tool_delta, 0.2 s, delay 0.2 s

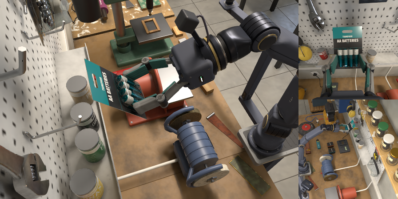R -39 351 256, -91 30 -28, -29 0 96, 60. Camera 1929, -4 83 56, 100 4 0

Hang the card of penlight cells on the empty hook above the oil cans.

R507451525501499499491
